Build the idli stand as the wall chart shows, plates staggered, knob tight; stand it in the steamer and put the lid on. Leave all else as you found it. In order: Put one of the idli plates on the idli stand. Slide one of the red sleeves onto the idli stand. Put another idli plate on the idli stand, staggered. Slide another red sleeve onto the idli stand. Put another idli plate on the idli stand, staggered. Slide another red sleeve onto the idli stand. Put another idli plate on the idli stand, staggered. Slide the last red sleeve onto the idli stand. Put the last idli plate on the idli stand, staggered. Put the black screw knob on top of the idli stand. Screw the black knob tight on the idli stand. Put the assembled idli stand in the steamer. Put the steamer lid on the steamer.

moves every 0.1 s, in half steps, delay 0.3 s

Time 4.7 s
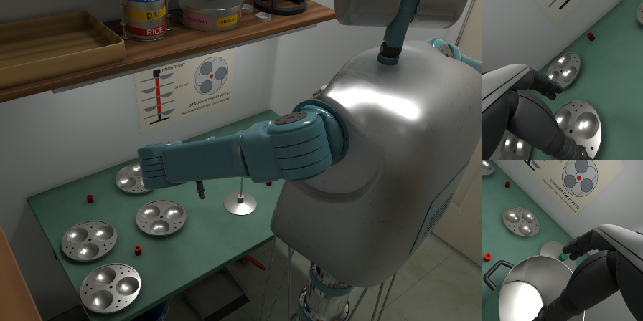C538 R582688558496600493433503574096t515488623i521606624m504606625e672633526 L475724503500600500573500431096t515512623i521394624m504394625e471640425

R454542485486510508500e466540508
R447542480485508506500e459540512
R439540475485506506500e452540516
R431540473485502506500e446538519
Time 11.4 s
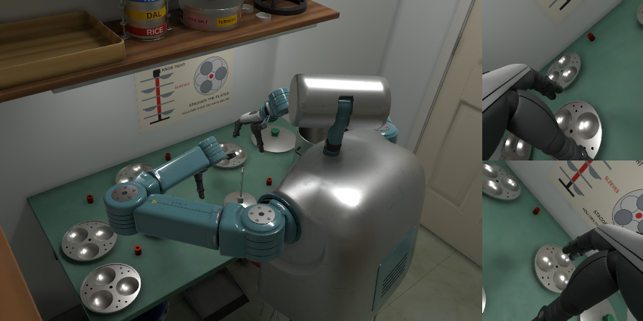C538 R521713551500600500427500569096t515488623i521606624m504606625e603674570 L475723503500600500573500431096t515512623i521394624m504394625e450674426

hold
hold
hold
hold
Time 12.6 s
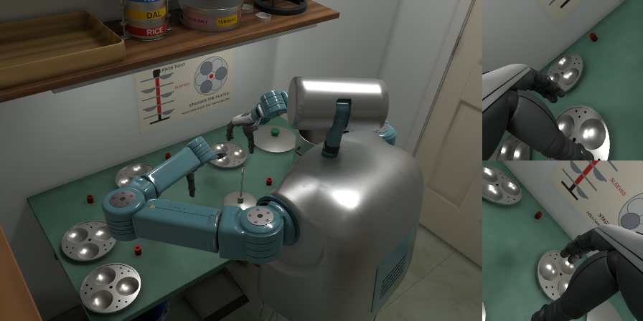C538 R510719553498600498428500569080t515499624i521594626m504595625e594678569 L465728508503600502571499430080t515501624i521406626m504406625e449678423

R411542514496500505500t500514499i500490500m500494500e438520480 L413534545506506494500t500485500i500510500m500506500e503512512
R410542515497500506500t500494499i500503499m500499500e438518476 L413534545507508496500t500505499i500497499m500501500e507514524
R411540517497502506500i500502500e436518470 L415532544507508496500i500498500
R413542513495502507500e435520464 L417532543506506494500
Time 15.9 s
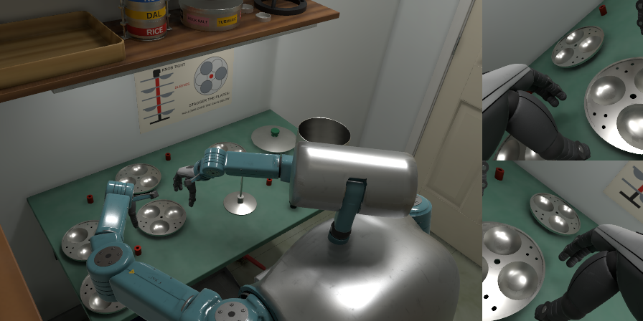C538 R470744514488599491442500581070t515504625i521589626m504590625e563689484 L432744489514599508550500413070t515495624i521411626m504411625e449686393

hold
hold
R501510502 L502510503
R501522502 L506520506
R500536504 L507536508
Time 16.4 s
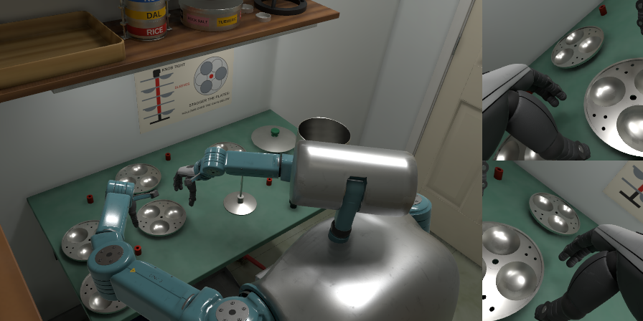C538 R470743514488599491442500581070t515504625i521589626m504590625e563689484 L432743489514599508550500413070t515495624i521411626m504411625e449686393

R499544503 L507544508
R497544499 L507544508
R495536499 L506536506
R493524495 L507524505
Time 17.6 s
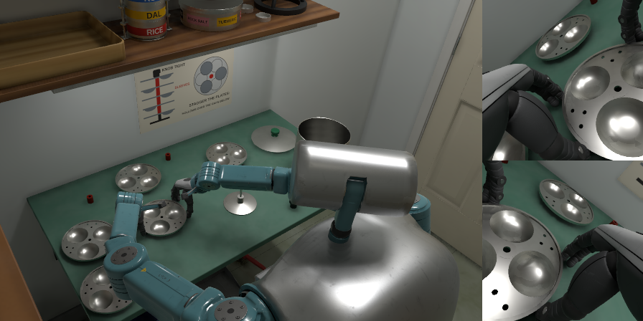C538 R468756513488599491442500581071t513504624i521590626m504590625e557695478 L436756492513599508550500413071t514496624i520410626m504411625e455692398

Rt503513500i501493500m500496499 Lt503499501
Rt503516500i500491500m500495500
R497494495t503510500i500493500m500498500 L506494503
R497486495t503503500i501497500 L506486503m500501500
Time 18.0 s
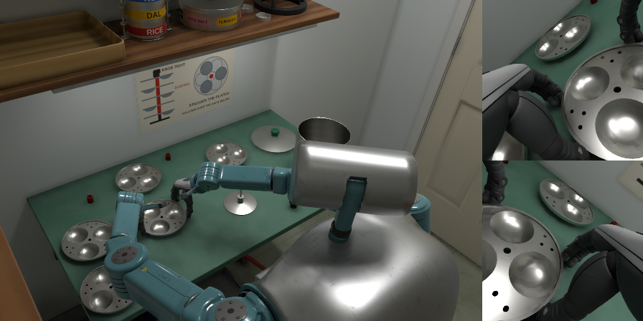C538 R468756513488599491442500581067t512506624i520588625m504588625e557695478 L436756492513599507550500414071t513497624i520410625m504411625e455692398

R503474494t504499500i501500500m500502500 L514474501t503491500i501505500m500503500
R515464489t504497500i501501500m500502500 L526464497t503482499i500511500m500506499
R537454481t504497500i501501500m500502500 L547456489t503473498i500517500m500508499
R559448475t503497500i501501500m500502500e578484559 L569448483t504481499i500513500m500505499e469470470
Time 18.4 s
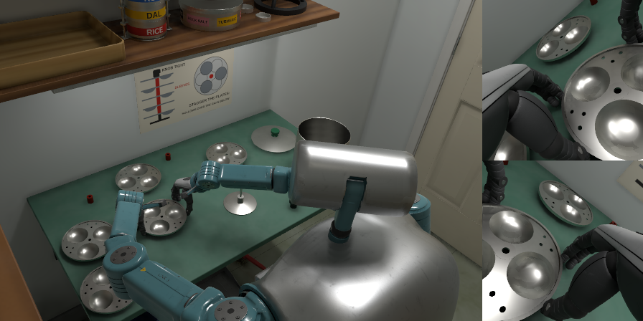C538 R468754513488599491442500581059t511511624i520586625m504586625e559694479 L437754492513599507550500414071t513497625i520410625m504411625e454691397

R574444469i501501500 L585444479t505488499i501512499m500506500
R580444466t505499501 L592444475t505494499i501508499m500507500
R581442465i501501500 L593442474t505497500
R582442466t505500501 L593442474t505499501i501504500m500503501
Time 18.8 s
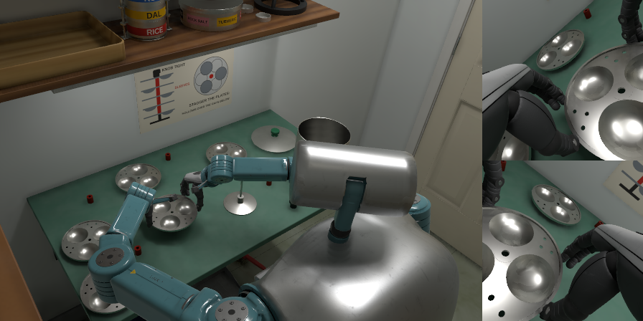C538 R480744509488599492442499581066t510507624i520587625m504588625e574692491 L449744488513599508550500414046t511480624i520420626m504419624e448686391

R582442466 L595444473t505500501i501502500m500500501
R583442468t506506500i501496500m500495500e574470520 L593442474t505501500e500470507
R585442467t506508500i501495500e573468515 L593442474t505501500i501501500m500499500
R584444470t506509500i500494500m500495500e573470511 L594444476m500499500
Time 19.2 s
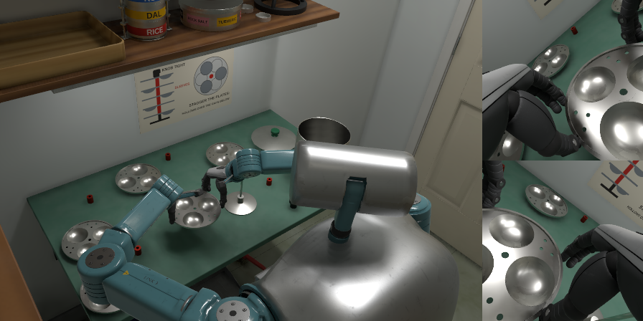C538 R499732502487599492442499581070t509503624i520589625m504588625e592688497 L467732482513599508550500414044t510482624i520422625m504424625e446682389

R586454481 L596452486t505501501
R589462495t506507501i500495500 L599462500i501500500m500499500
R595472512t506500501i501501500m500506500 L604472516
R596482523 L605480530
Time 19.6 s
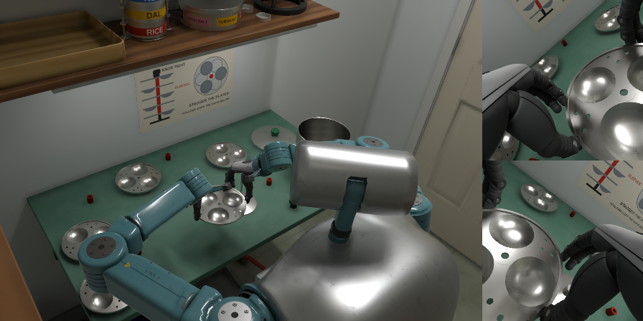C538 R517721497487599492441499581064t509506623i520587625m504583625e609682500 L486721477513599508550500414047t510484624i521422625m504423625e447676393

R595486528 L603484535e565486569
R589486530 L598486534t505500500e566484563
R568490521t507506500i501496500m500495500 L578488524
R545494513 L554494517
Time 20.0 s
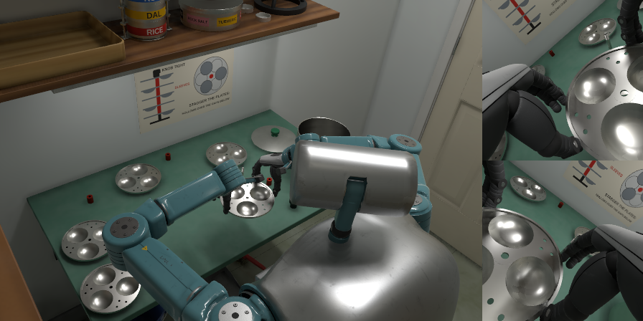C538 R538716502487599491442500581069t509504624i520588625m504588625e631678496 L506717482513599507550499413048t510485624i521422625m504423625e459674406

R521496504t507506501 L528496509502500499500
Rt506501501i500501500m500502500
Rt506500501m500505500
L505498501
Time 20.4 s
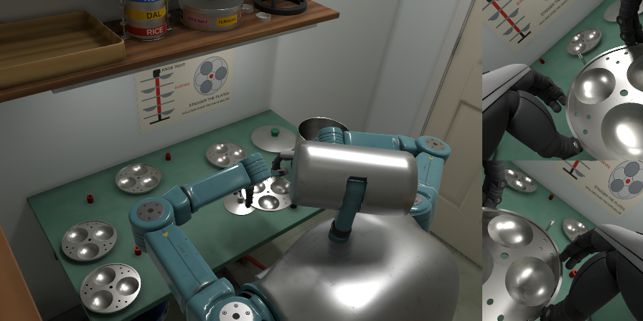C538 R549715506488599491441500581065t509506623i521587625m504584625e643676491 L518715486513599507550500413049t510486624i521422625m504423625e467672413

R496498500t507506501i501496501m500497500 L505498504
R489498513 L497496515
R479496528 L488496532
R467496547498500501500i500497500 L475494553500500500500
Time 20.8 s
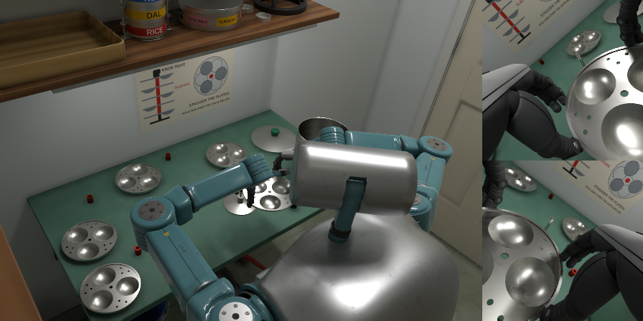C538 R549715506488599491441500581069t508504624i521588625m504588625e643676491 L518715486513599507550500413049t510486624i521422625m504423625e467672414

R460494562t506500501i500502500m500505500e458500520 L467492567
R455496570499500503500e452500521 L464494574500500500500
R452496569499500503500 L461496573500500500500
R452498569t507506500i500496500m500496500 L460498574
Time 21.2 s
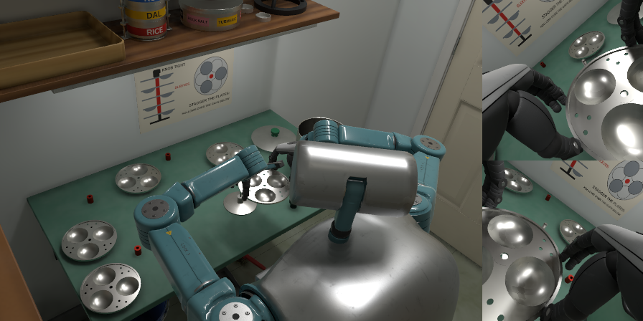C538 R544714516488599490441501581065t509505624i521588626m504584625e637676494 L512714496513599507550499413049t510486624i521422625m504422625e470672415

R453498566t507511500i500493500m500494500 L460498571
R459502556t507516500i500489500m500492500 L467502558
R467506542t506512501i500493500m500500499 L478506545
R477510525t506506501i501498500m500503500 L489512529
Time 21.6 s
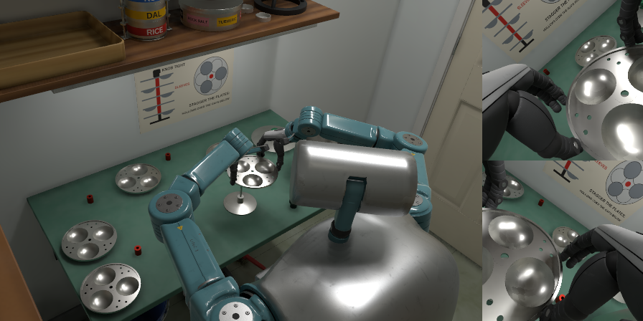C538 R534714531487599489441501581065t509506624i520587626m504585625e625677498 L503714511513599506550499414049t510486624i521422625m504422625e478671420

R485514511t506501501i501501500m500505500 L498514517
R489514502t506499500i501502500m500504500 L503514510
R494510497t506498500m500503500 L507510505
R495506496t506497500i501502500 L508506502
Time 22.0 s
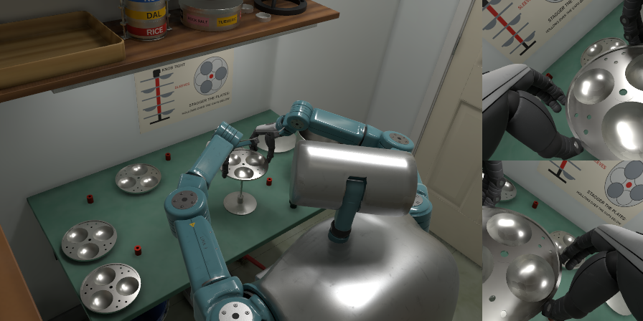C538 R530717538487599490441501581059t509511624i520585626m504585625e619679499 L498716518513599506551499414050t511487624i521421625m504422625e484672422

hold
Rt506499501
R495498496t506499501i500501500m500501500
hold
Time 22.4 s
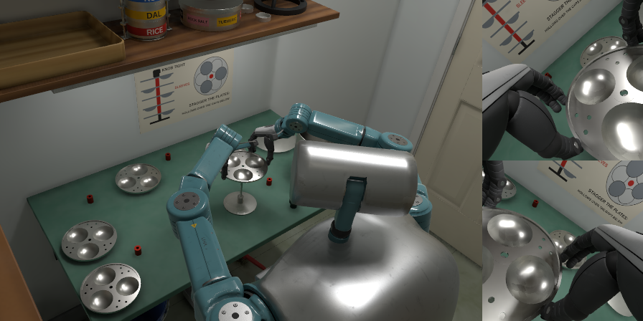C538 R530718538487599490441501581065t509507624i521587626m504588625e619679499 L498718518512599507550499414050t511486624i521421625m504422625e485673423

L507500500
R497502495501500502500t506502500 L506502499
R497504495t506512500i500492500m500492500 L506504499502500499500
R495506496t506515500i500490500m500491500 L505506501
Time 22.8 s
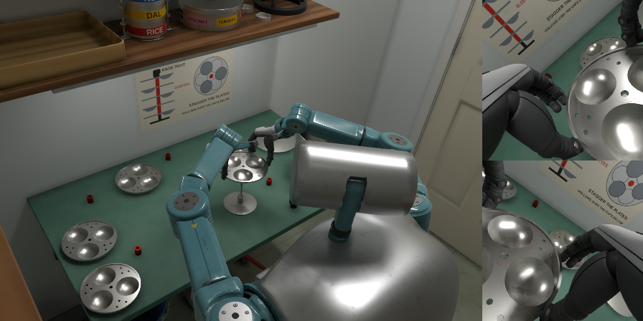C538 R530718538487599490441500581069t509504624i520588626m504589625e619679499 L498718518512599507550500413050t511486624i521421625m504422625e485673423

R496506498t506506501i500497500m500499500 L505508501
R495506496t506501501i501501500m500504500 L508506502
Rt506498501i501502500m500506500
Ri501502500
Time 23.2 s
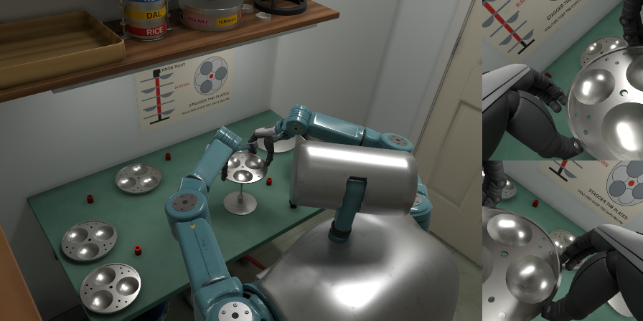C538 R530720538487599491441500581057t509510624i520584626m504582625e620680499 L498719518512599507550500414050t511487624i521421625m504422625e484674422

Rt506499500i501502500m500502500 L507500500
Rt506499500
Ri501501500m500501500
R495500496t506500500 L505502501
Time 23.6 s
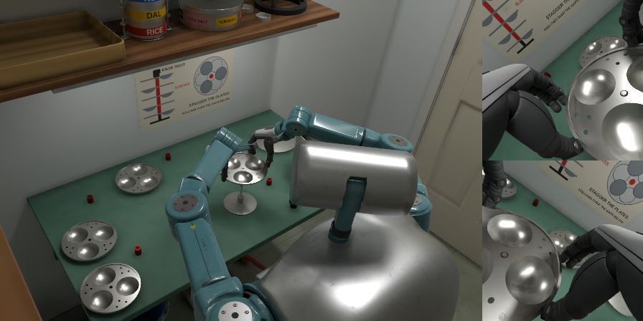C538 R530720538487599491441500581066t509507624i521587626m504588625e620680499 L498720518512599507550500414050t511487624i521421625m504422625e484675422

R495510496i500501500 L505510501
R495522496t506500501 L505522501e503504501
R496540498 L506538503
R498552497t507506501i501495500m500494500e499514498 L505550501
R498558497 L507558500
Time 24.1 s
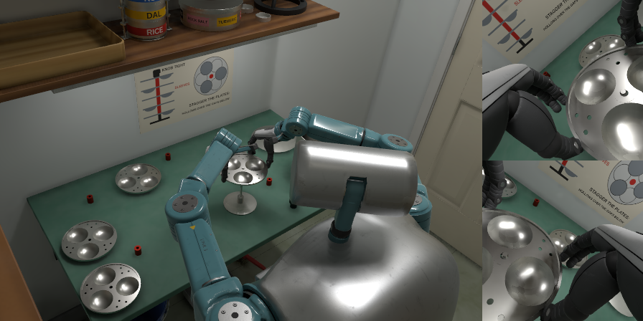C538 R530722538487599491441500581068t509505624i521588626m504588625e620681499 L498722518512599507550500413050t511487624i521421625m504422625e484675422

R496558498t507508500i500494500 L505560501
R495558496t506500500i500501500m500504500 L507560500
R495558496i500502500m500506500 L508558502
R495556496 L508556502
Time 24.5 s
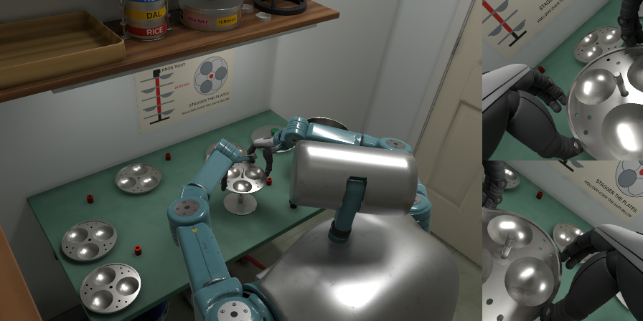C538 R530733538487599491441500581063t509507624i521586625m504583625e620685498 L498733518512599507550500414050t511487624i521421625m504422625e486681422

R495552496 L505552501
R495540496t506500501i500501500 L505540501
R495528496 L505526501i499500500
R496514498t506500501i500502500m500501500 L504514500t504502500i500497500m500496500
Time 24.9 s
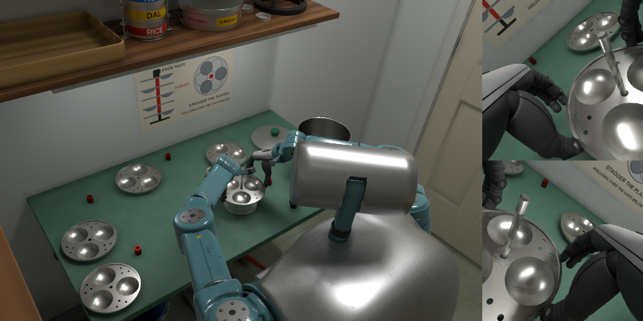C538 R530745538487599491441500581067t509505624i521588625m504588625e619690497 L498745518512599507550500414050t511487624i521421625m504422625e489688422

R499506498t506499501i501502500m500502500 L503506498t504507500i500491500m500490500
R506502503t506498500i501503500m500503500 L497502495t504511500i500488500m500487500
R513502506t506497500 L489502493t505511500i500490500m500489500
R514500508t505498500i500502500 L486500492t505509500m500494500
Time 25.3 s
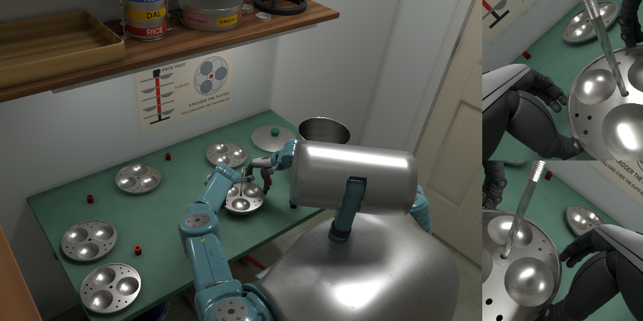C538 R530750538487599491441500581070t509504624i521589625m504589625e618692496 L498750518513599507550500413052t511487624i521420625m504421625e490690422

R511500507t502499500 L489500493t502504500
R507500505 L493500495t500501500
Rt499500500 Lt499499500
hold
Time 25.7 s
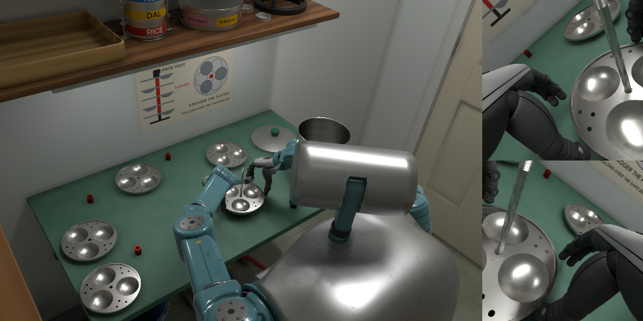C538 R532751539486599490441500581075t516502624i521592626m504592625e620692496 L496750516513599507550500413075t516499624i521409625m504408625e486690420

hold
R504486500502498499500t500503500m500499500 L487498489502502499500t500493500i500505500m500506500
R510468501502494496500t500510500i500495500m500497500e511476503 L471498478502504496500t500488500i500511500m500511500e446496478
R517444502506486494500t500502500i500498500m500498500 L449498460503504494500t500487500i500512500m500512500
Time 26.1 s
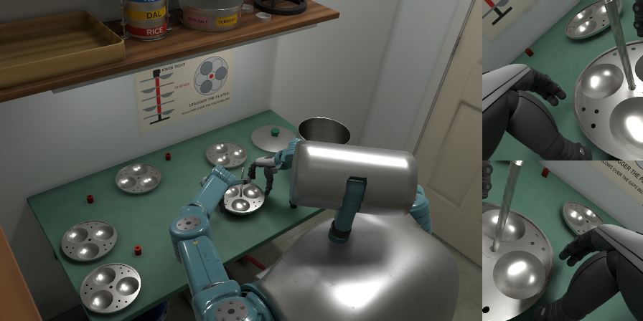C538 R533751540486599490441500581075t515502624i521592626m504592625e620692496 L496750516513599507550500413076t515499624i521408625m504408625e486690420

R525426504507482492500t500507500i500496500m500497500 L434494446504506491500t500488500i500511500m500512500
R530414504507480492500t500497500i500501500m500499500 L424494436503508489500t500489500i500511500m500511500
R531410505508478491500 L420494433503508489500t500492500i500505500m500505500
R531414505508478491500i500501500m500501500 L420496433505506488500t500498500i500505500m500504500e420500421
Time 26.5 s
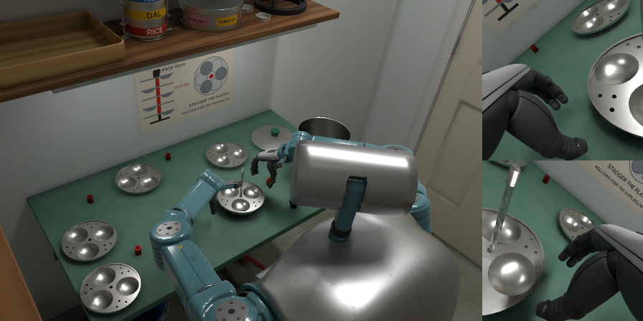C538 R537740540491599493434499575067t515507624i521589626m504589625e624685497 L486750508517598509547500412050t515486624i521421626m504421626e470690412

R528420505507480492500 L420496433505506488500t500498500m500502500e430496423
R522438501505484493500 L420496433505508488500t500494499i500507499m500504499e442496423
R514458501504490495500 L421496435503508489500t500499500i500501500m500501500
R507480500 L421494435503508489500t500494499i500505499m500503499
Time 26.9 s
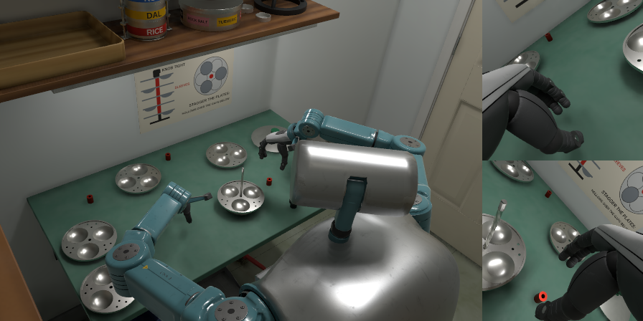C538 R543721541498600498423499564069t515505624i521589626m504589625e629678497 L469748493526596512543500410037t515480624i521428626m504428625e452691395

L421494435505508488500t500502500i500498500m500499500
L420496433505508488500i500498500
L420496433503508489500t500503501
L424496436503508489500
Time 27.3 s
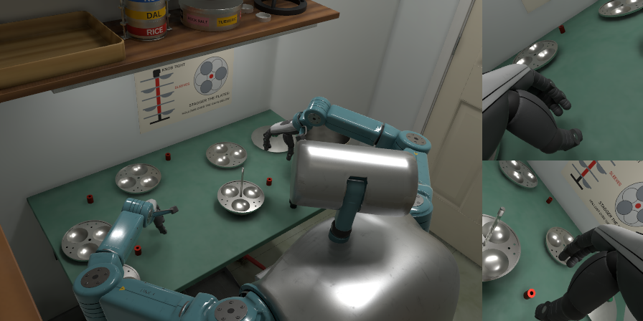C538 R545715542500600500420500560069t515505624i521589626m504589625e630676497 L452747479534593513537500407029t515475624i521432625m504430625e443691378

L429496441503506489500
L446498455504506491500
L464498470
L482500485
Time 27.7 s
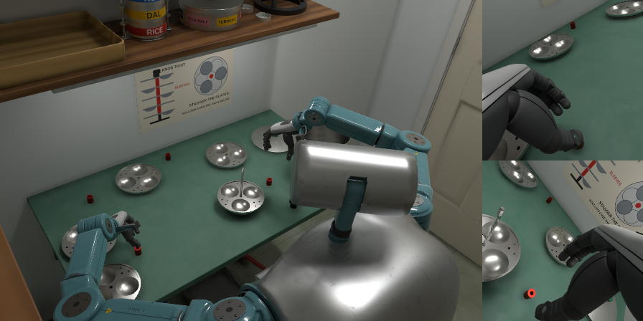C538 R545716542500600500420500561069t515505624i521589626m504589625e630676497 L436746465542590514533499405034t515478624i521429625m504429625e440692367

L493500495500500500500
hold
hold
L510506506
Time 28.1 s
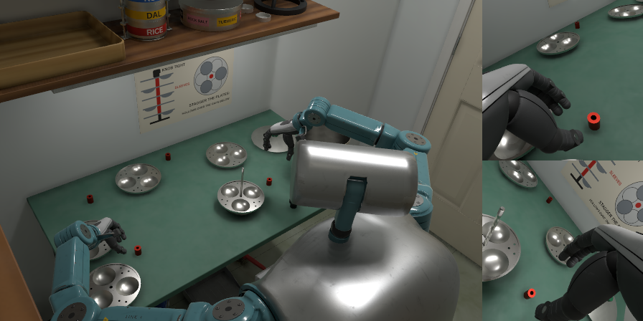C538 R545716542500600500420500561069t515505624i521589626m504589625e630676497 L431745461544588515531500405034t515478625i521429625m504429625e440693364

L521514513e501500509
L532526519
L537532520
L534534515
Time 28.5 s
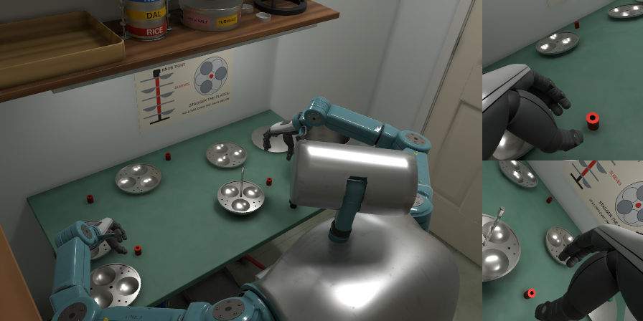C538 R545716542500600500420500561069t515505624i521589626m504589625e630676497 L433747462544588514531500405034t515478625i521429625m504429625e440693365

L527532510
L516522504
L508512502
L503506501
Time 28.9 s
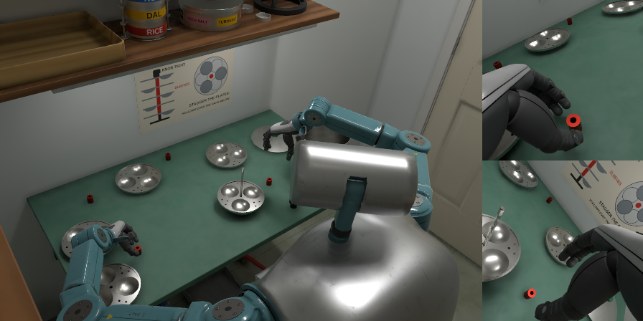C538 R545716542500600500420500561069t515505624i521589626m504589625e630676497 L440754466544588514531500405034t515478625i521429625m504429625e442696368

hold
hold
Lt500496500i500502500m500502500
Lt500494500i500508500m500508500
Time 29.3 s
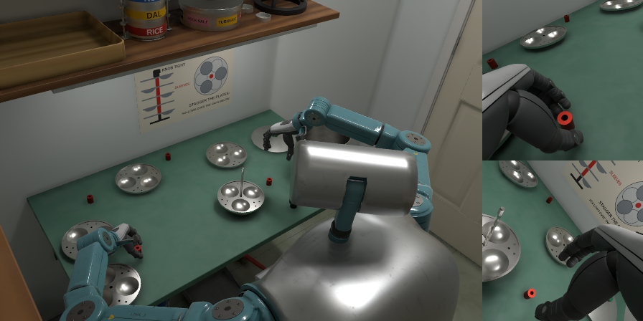C538 R545716542500600500420500561069t515505624i521589626m504589625e630676497 L441756466544588514531500405034t515478625i521429625m504429625e442697368

Lt500494500i500510500m500510500
Lt500495500i500504500m500504500
Lt500495500i500504500m500504500
Lt500496500
Lt500492497i500506498m500503499
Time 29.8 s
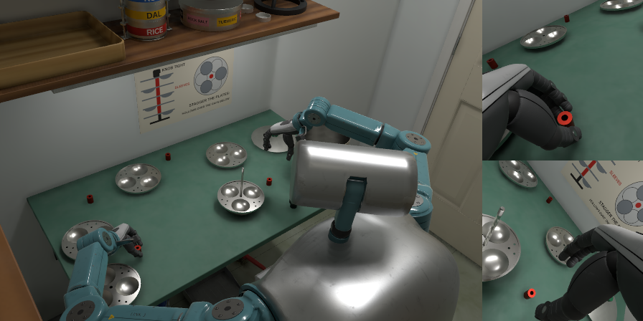C538 R545716542500600500420500561069t515505624i521589626m504589625e630676497 L441756466544588514531500405020t515472625i521437625m504437625e442697368

Lt500498500i500501500m500501500
Lt500493498i500504499m500502499
Lt501486496i499508498m500506498
Lt502479492i499513495m500508497
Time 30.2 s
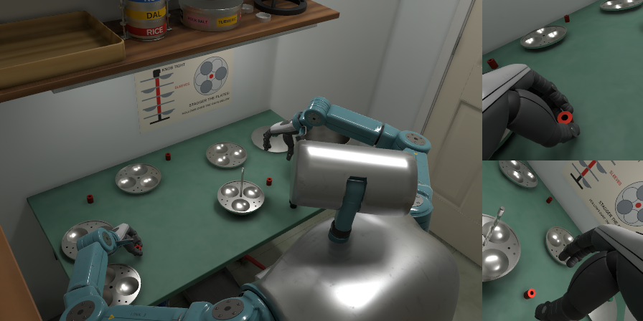C538 R545716542500600500420500561069t515505624i521589626m504589625e630676497 L441756466544588514531500405013t516467624i521440624m504438625e442697368

Lt501483494i499510496m500507497
Lt500487496i500508497
Lt500492497i500505498m501505498
Lt499495498i500503499m501503499
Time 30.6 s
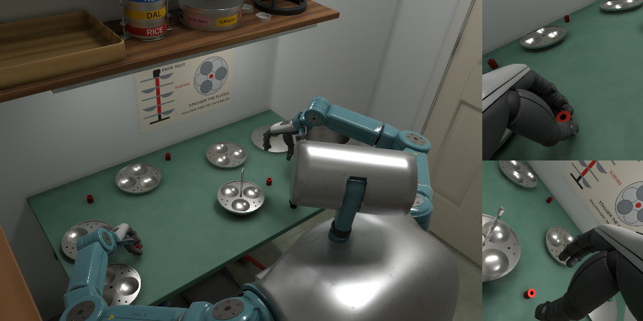C538 R545716542500600500420500561069t515505624i521589626m504589625e630676497 L441756466544588514531500405010t516465623i521442624m504439625e442697368

L500498500t499497499i500501500m500502500
L500492500t499496499m500503499
L501484502t500494499i500503500
R499500503 L512472509i500503499
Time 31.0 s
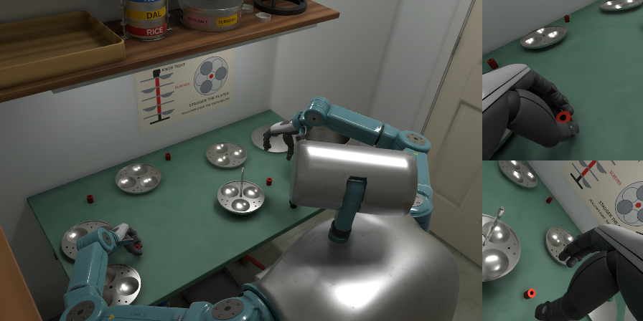C538 R545716542500600500420500561069t515505624i521589626m504589625e630676497 L441756466544588514531500405011t516466624i521442624m504438625e442697368

L527464519
L545458534500498500500t500496499i500502499m500502499
L559458547500496500500t499497500i500501500e499472531
L568456553500496500500t499498500i499500500
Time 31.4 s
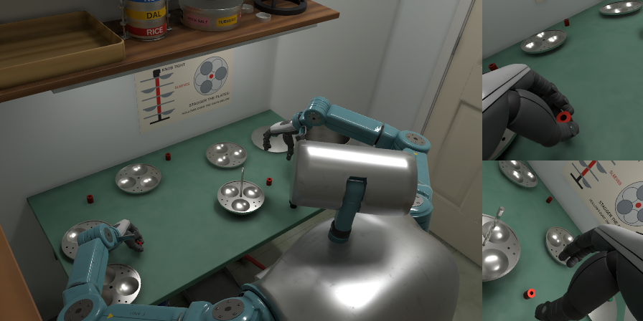C538 R545716542500600500420500561069t515505624i521589626m504589625e630676497 L443750468544588515531500405011t516466624i521442625m504438625e441695368

L570456554500496500500
L572456553500494500500t500498499m500502500
L572458553500494500500t500499499i500499500m500501500
L571458556500494500500
